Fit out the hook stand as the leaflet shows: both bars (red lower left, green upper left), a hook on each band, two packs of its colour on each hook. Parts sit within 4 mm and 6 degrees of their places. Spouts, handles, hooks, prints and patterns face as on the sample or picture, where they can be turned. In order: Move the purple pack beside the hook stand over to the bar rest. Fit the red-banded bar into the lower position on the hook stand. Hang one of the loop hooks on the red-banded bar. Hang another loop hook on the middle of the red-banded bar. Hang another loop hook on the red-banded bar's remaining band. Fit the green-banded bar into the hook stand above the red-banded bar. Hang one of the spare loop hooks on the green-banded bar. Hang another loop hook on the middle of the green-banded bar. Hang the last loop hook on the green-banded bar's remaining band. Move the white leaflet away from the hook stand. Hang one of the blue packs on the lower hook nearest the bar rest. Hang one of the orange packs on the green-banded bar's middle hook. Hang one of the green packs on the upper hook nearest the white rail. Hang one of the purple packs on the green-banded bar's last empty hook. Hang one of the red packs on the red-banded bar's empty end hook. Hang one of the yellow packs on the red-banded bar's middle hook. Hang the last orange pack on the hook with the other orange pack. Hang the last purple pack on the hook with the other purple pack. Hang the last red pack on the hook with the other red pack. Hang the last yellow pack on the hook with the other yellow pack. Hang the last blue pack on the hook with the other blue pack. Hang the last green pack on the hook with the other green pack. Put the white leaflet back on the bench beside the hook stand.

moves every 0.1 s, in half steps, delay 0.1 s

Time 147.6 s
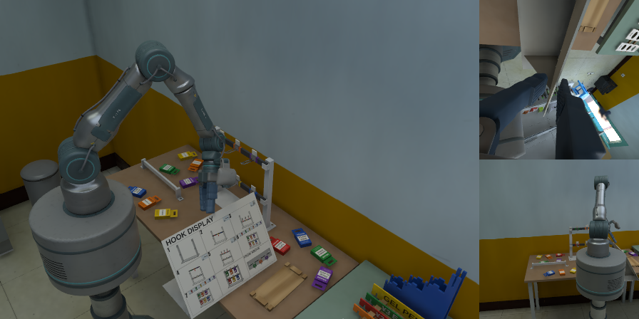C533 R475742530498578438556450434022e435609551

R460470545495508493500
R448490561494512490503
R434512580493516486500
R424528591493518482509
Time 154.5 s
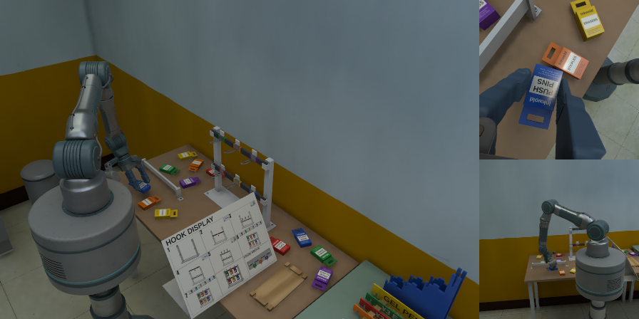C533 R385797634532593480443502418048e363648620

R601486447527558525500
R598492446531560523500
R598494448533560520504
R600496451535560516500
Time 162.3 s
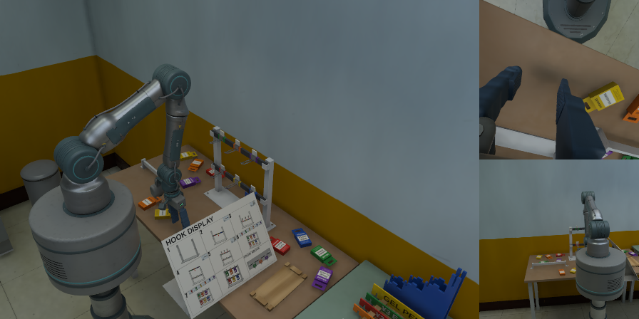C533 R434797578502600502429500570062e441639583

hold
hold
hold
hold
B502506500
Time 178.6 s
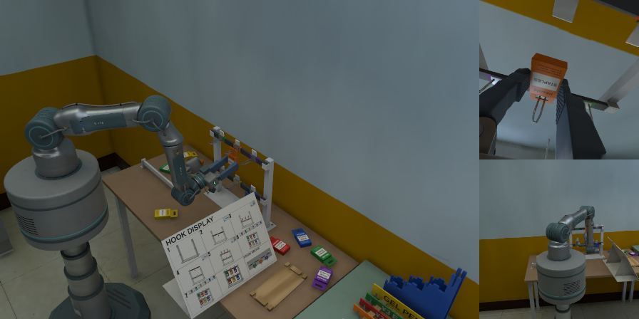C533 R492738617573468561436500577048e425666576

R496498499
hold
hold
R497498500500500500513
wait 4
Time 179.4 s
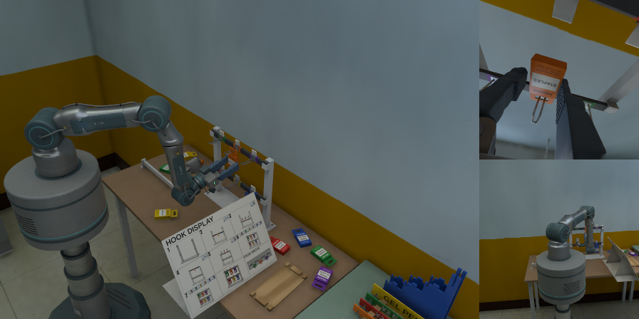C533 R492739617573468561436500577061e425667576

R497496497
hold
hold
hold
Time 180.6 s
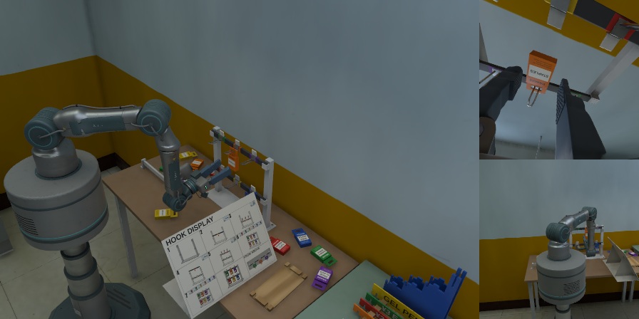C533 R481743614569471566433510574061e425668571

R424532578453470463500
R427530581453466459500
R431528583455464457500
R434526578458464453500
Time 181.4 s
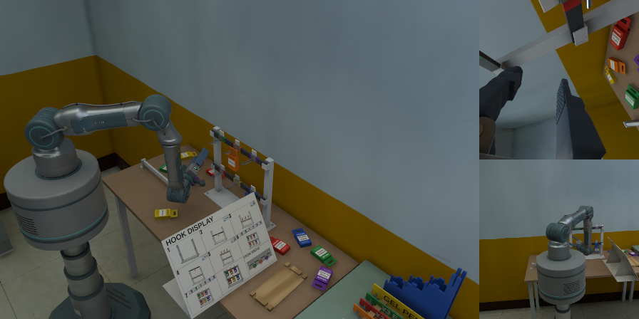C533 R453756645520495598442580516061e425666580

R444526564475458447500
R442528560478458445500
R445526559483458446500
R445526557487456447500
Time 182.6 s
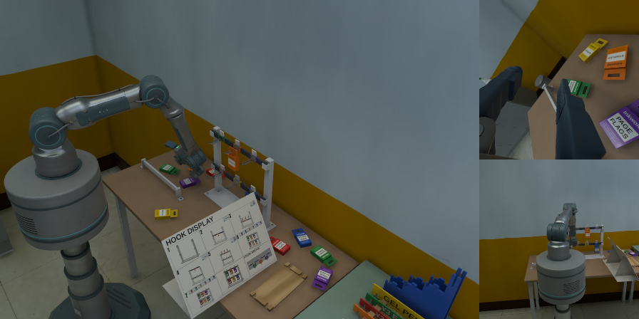C533 R422775680452543576559580492061e416661614

R471522538505450452500
R477520535506448452500
R482518534506448454500
R484518533507448457500
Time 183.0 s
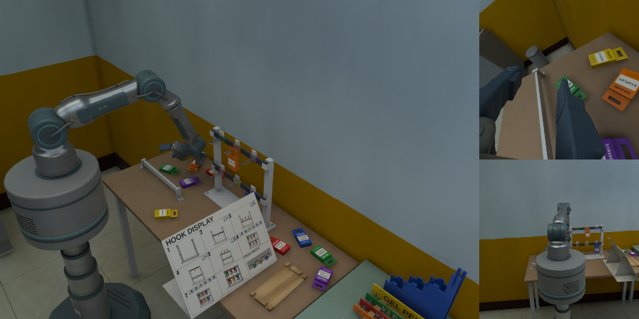C533 R416781688445559559581554521061e411660626

R485520532510446457500
R488520531510444459500
R488520532509444459500
R489522532508444460500
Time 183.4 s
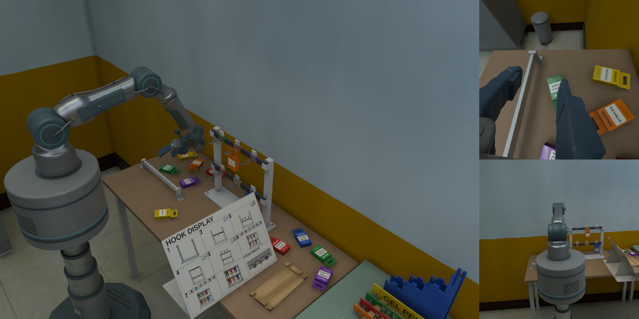C533 R414785695446573542578526556061e405661635

R489528529509446463500
R491532526508452470500
R490532519506466479500
R491526511502478486500
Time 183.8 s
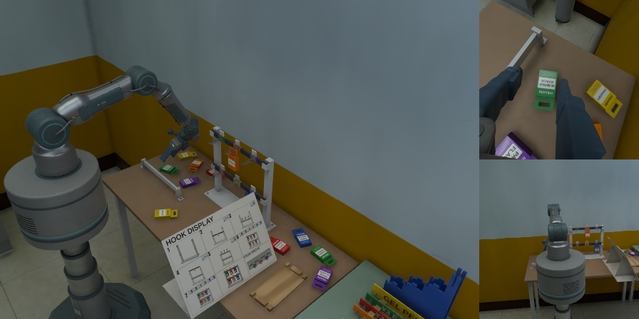C533 R412791702453584527554504584061e399663644

R494514501
R497502499
hold
hold
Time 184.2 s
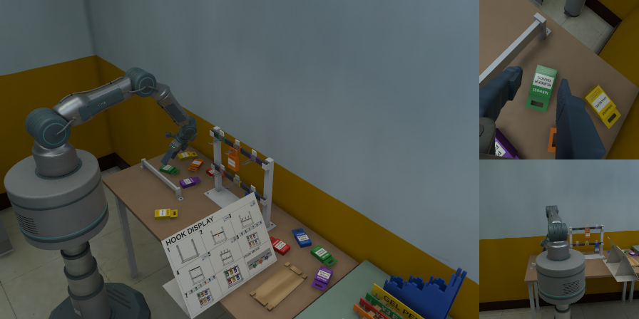C533 R411795703455587523546500589061e397666646

hold
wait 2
R490518498
R484538499501500497500
R482548500
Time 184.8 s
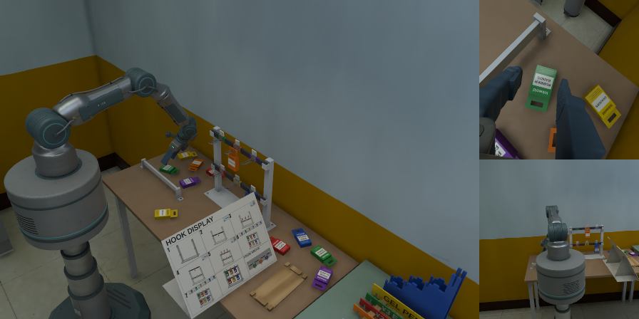C533 R411796703456587523546500589061e397666646

R485540501
R487536500
R489528501
R493516499
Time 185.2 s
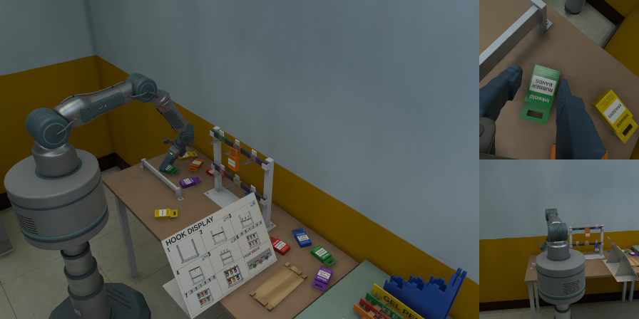C533 R408806704456587523546500589061e397673648

hold
hold
hold
R497496499500500500483
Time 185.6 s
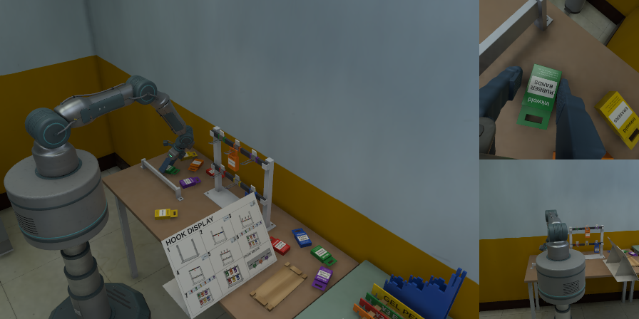C533 R407808704456587523546499589061e396675648

hold
hold
hold
hold
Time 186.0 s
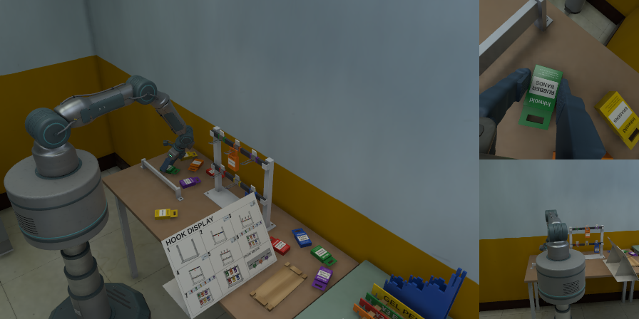C533 R407808704456587523546499589048e396675648

hold
R499482498
R501464497501504502500
R505450493497518508500
R508448485494532514500
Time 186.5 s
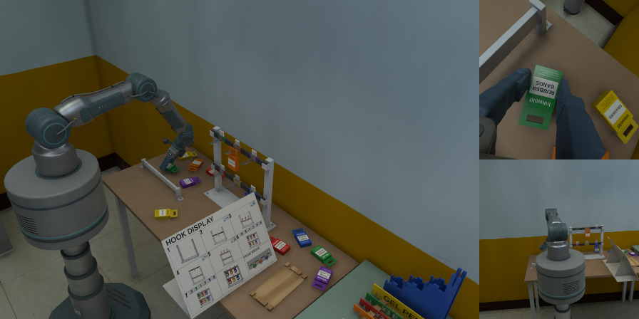C533 R408804704456586525548500587048e396672648

R511450475489548521500
R514454468488558524500
R517460465486562526500
R519464464488560528500
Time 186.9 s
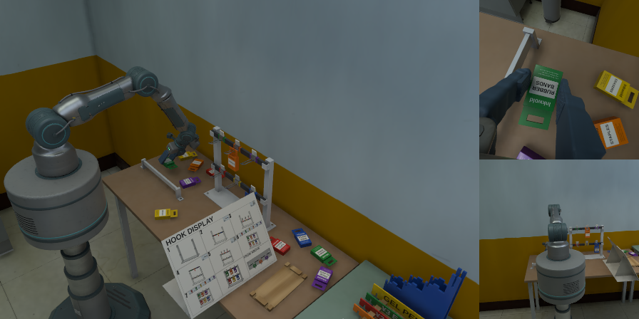C533 R411794698454582535575515564048e400663642

R518466464487560530500
R518466464486560529500
R516468465487560532500
R519468463488560531500
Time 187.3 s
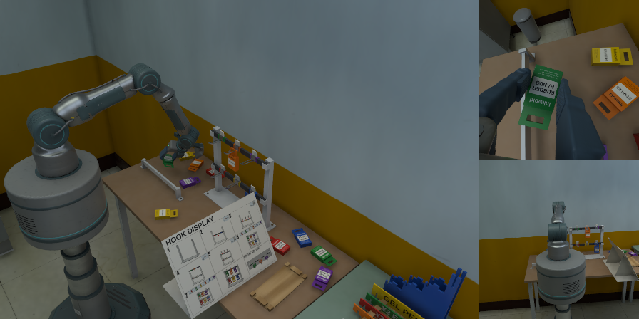C533 R415788691456576547590537524048e405657633

R519468462488560533500
R520468463489558533500
R518470463489558534500
R520468465491558534500
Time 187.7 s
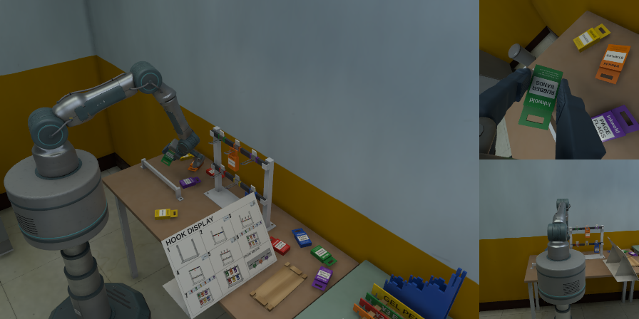C533 R420782683461570560579559482048e409652625

R521468463492558535500
R522468461492558536500
R521470460493558536500
R520470460494556537500
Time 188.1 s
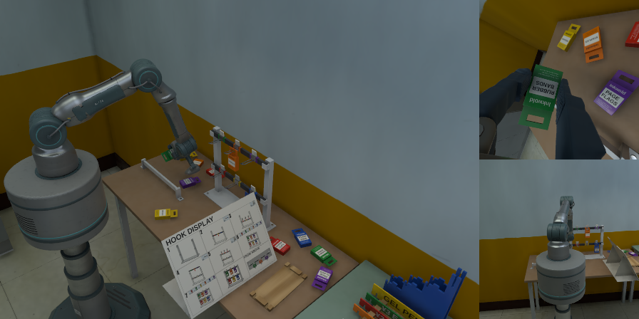C533 R425776675472565570547573451048e411646616

R521470461496556537500
R523470460498556538500
R522468459498558537500
R522468457500558536500
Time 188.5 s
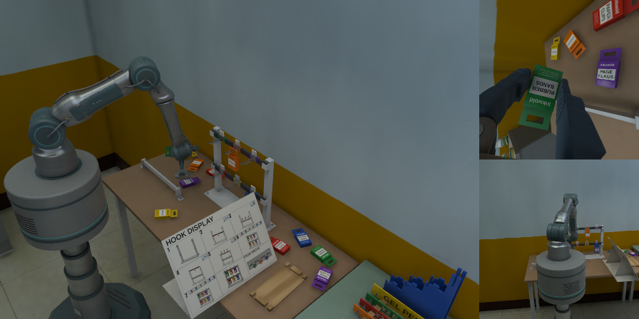C533 R430770667485561578502579438048e412641607

R521468457501556538500
R522470457503556538500
R524470456505558538500
R524470455507558537500
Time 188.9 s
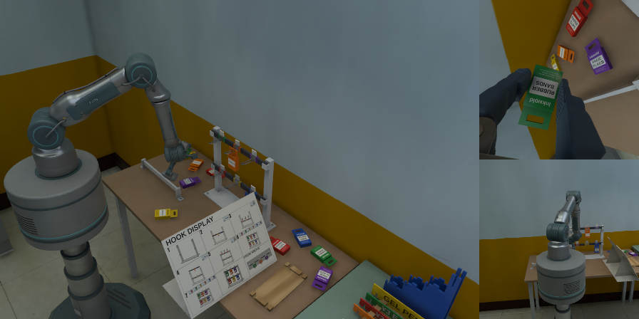C533 R435764658502558581456573448048e411635600

R523468453510556537500
R523468452509556536500
R525466450512558536500
R524466451514558535500
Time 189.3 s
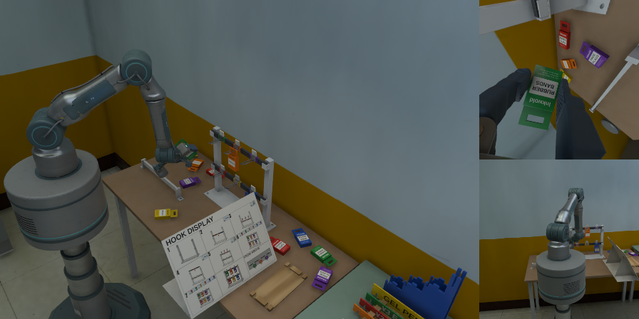C533 R441758648520556580422558479048e410630593

R524466449516556533500
R525468449517556531500
R527466446521558530500
R526466446522558528500
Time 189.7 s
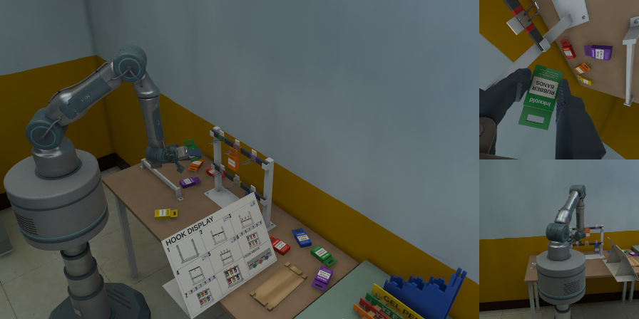C533 R446752638539554574409537521048e406624587

R529464446524558528500
R533462450524558526500
R539464462524552520500
R543470473521542515500
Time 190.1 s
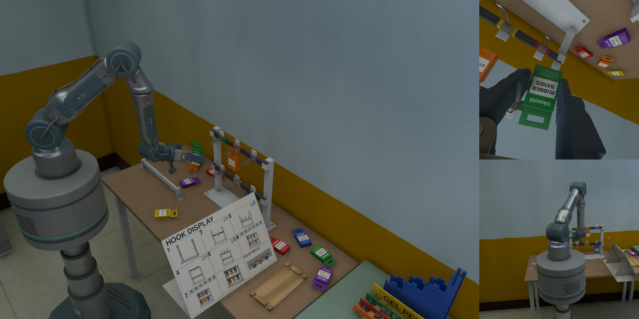C533 R454744627558552563422512561048e403618584

R540480492515528509500
R531488502510518505500
R516492507
hold
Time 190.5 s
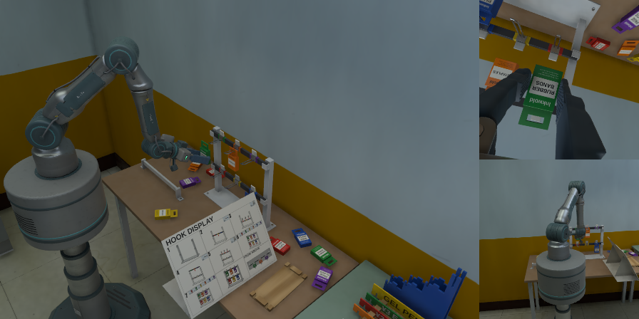C533 R462741625566550557435500576048e401616585

hold
R497498497
hold
hold
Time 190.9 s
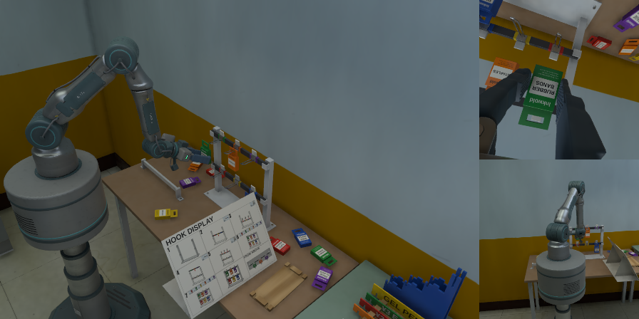C533 R462741625566549557435500576048e401616586

hold
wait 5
R505494504500506500500
R511494509500512500500
R515494513498510499500
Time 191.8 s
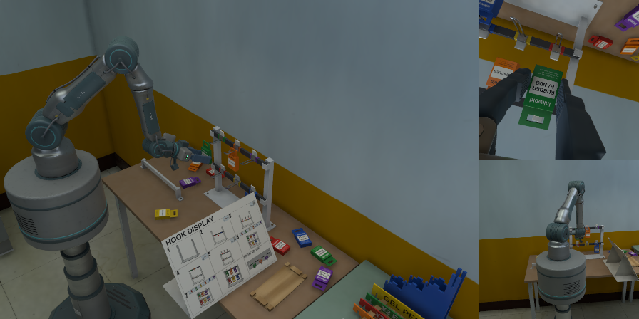C533 R463741626567550555437500577048e401616586

R513496513
R511498509500502500500
R511500509
R510502510
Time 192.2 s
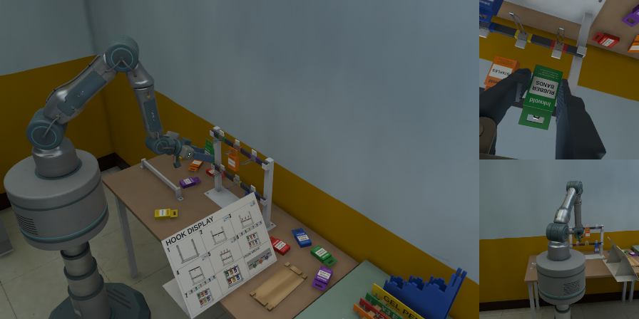C533 R466741628569550552440500580048e400616590

R507502510
R510502510
R513500512
R518500516
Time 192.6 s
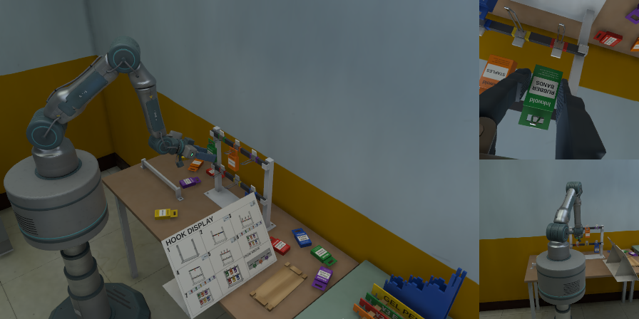C533 R469742631569550552440500580048e401618592

R522498521
R522498521
R518498519
R508500509
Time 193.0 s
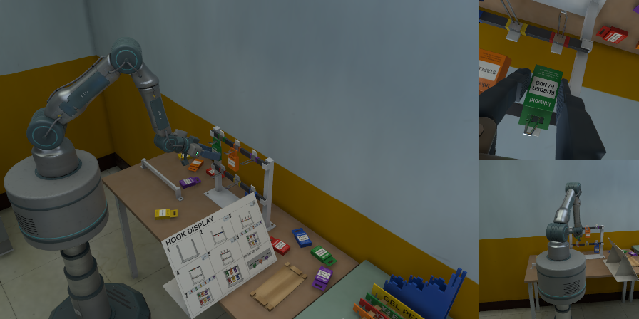C533 R474742635569550552440500580048e402619594

R502502501
hold
hold
hold
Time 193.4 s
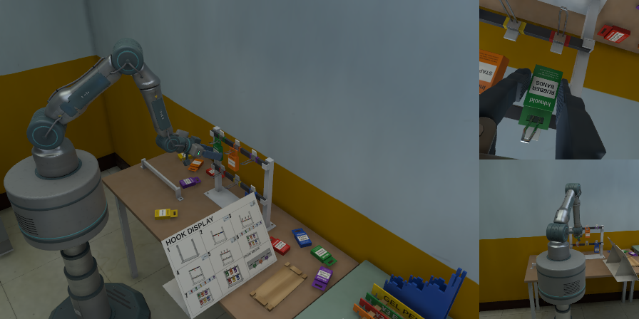C533 R475743636569550552440500580048e403620595

R497498500
hold
hold
hold
R496498499500500500513
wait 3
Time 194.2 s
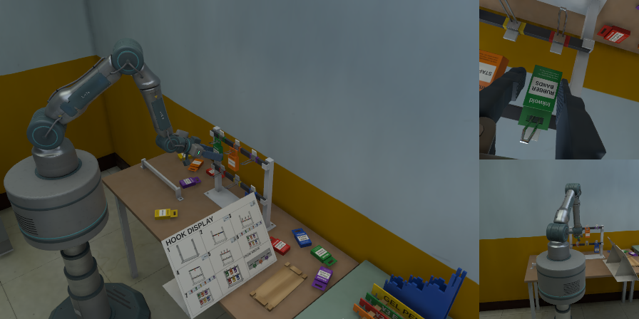C533 R475743636569550552440500580061e403621595

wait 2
R492494497
R485490494
R472484487499500502500
R464482481498502503500
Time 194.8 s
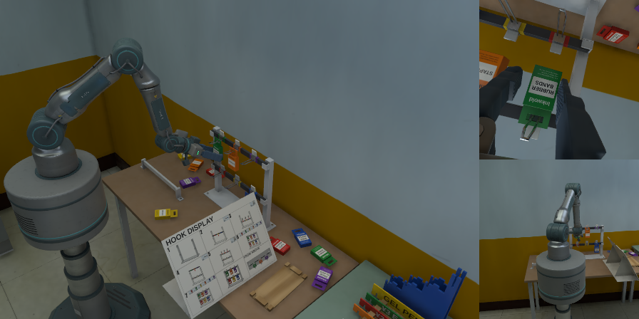C533 R473743636569550552440500580061e402620595

R464494485492504511500
R466518495486506522500
R469546512478508533500
R468570524469510544500
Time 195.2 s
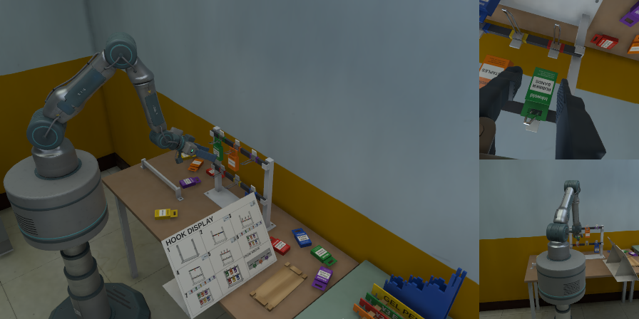C533 R467743633566558548442500581061e397614595

R468578536465510549500
R467576543463510550500
R466572550462508549500
R464568555462506550500
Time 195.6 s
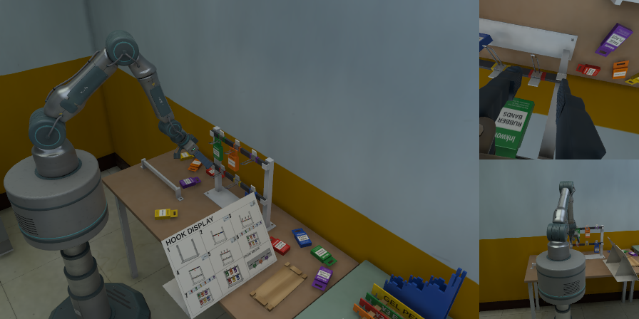C533 R461759640545585527448501585061e396617607

R460566558464506551500
R455562559466506552500
R452558562470506552500
R448554563470504552500
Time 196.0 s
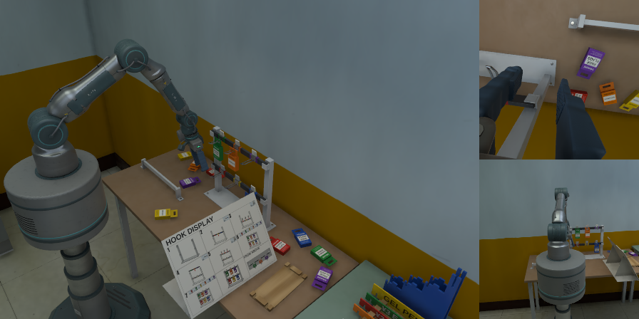C533 R454773652512599501451505587061e399631622

R444554563473504553500
R442554564477502551500
R445552557483502545500
R451550544489500537500
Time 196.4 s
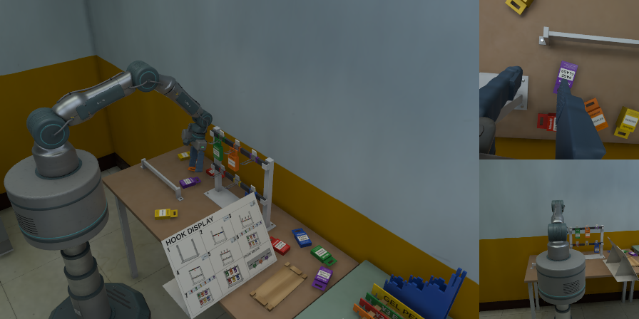C533 R443785666475595481451504587061e404658636

R465542522494500524500
R477534505497500514500
R487518499
hold
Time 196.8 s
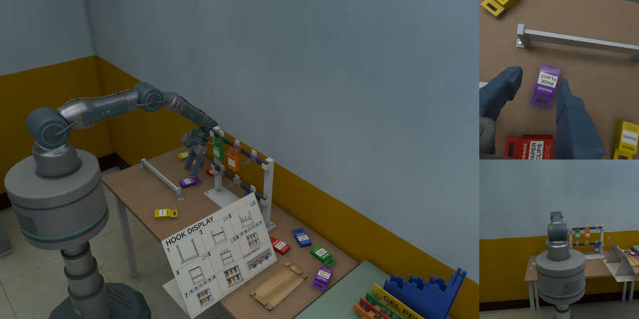C533 R436794672457587475451501587061e404681640

hold
hold
hold
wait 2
R490516497
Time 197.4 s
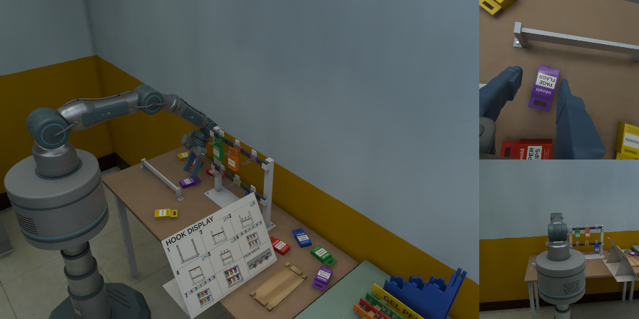C533 R435796672456587475451500587061e404682640

R484536496501500498500
R481546494
R483540493
R489536491
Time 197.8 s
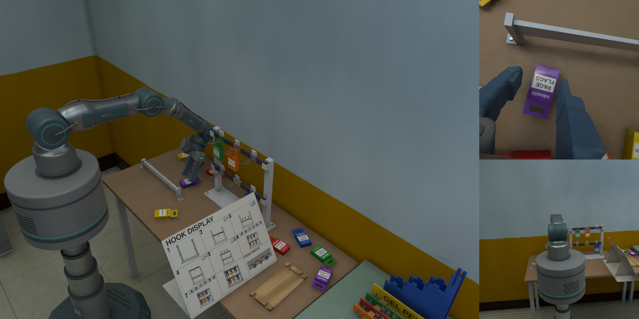C533 R433803672457587476451500587061e404686640

R492528493
R494516494
hold
hold
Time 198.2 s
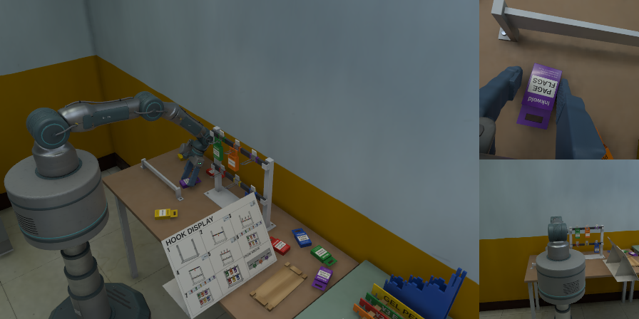C533 R432809671457587476451500587061e404690640

hold
R498496499501500498483
hold
hold
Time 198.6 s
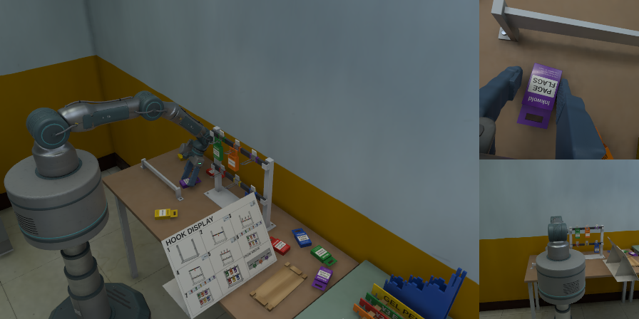C533 R432808671457587476451500587057e404690640

hold
hold
hold
R496480500502498501500
R495460497503496502500
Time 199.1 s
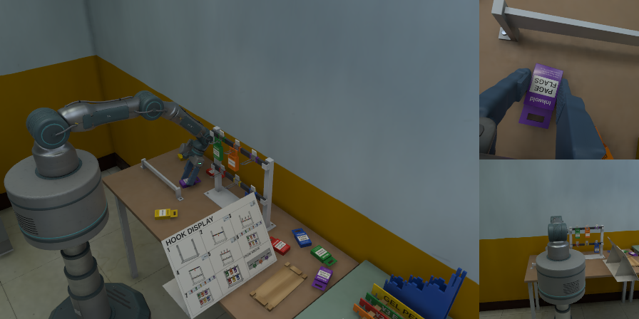C533 R432808671457587476451500587048e404689640

R494432490510486503500
R493416480516476505500
R495400468528462504500
R494394455538454503500
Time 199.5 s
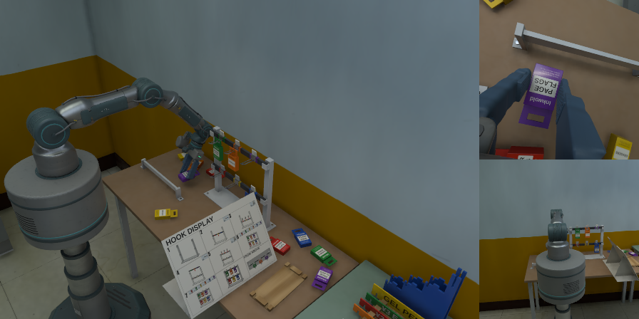C533 R431795668458588479440491580048e404674639

R496394445544454500500
R499402440546458498500
R503416434544472496500
R510430429544488496500
